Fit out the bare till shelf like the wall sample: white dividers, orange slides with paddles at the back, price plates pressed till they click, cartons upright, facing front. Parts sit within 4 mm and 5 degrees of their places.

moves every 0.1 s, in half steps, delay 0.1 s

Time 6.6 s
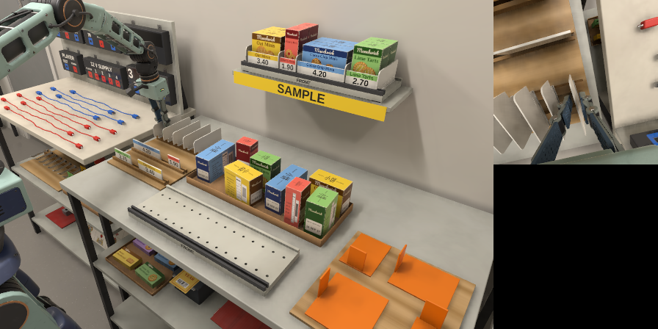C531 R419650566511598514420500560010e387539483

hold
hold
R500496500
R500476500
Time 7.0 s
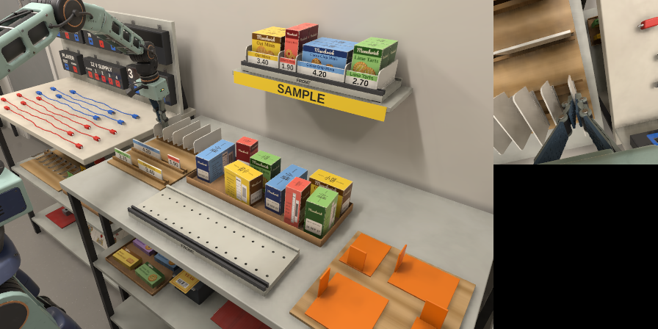C531 R419650566511598514420500560001e387538483

R500452500
R499432496
R500426492
R501432481
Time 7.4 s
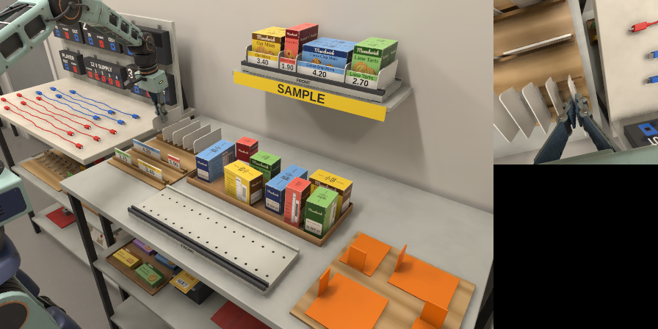C531 R419638565511598514420500561001e386530480

R502446470
R502462456
R503476443
R504490426
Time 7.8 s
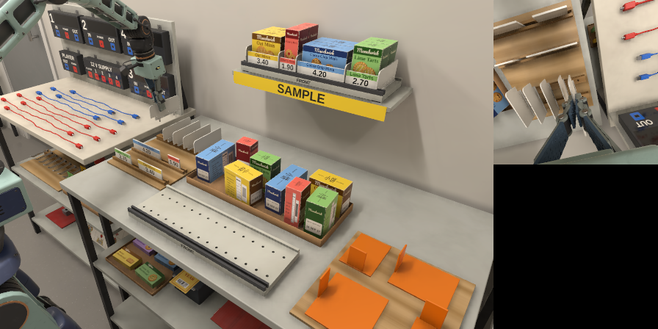C531 R420628557511598514420500561001e385517473

R504498412
R504504395
R506508382
R507510376
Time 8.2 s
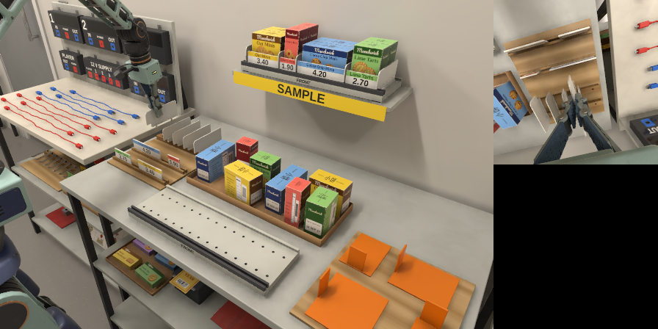C531 R421628537511598515420500561001e386504461

R505510376
R505510376
R507510376
R506510374
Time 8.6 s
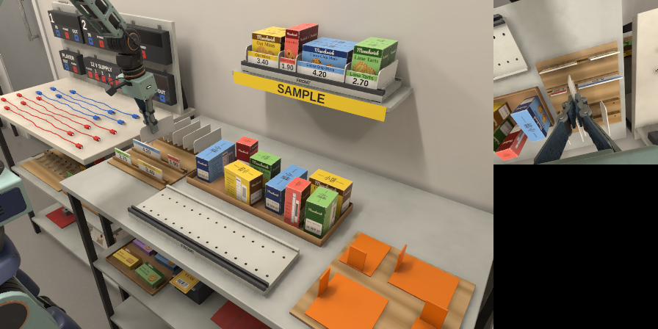C531 R423630510511598515420500561001e387494447

R507508376498498501500
R505508378
R505510378
R505510384
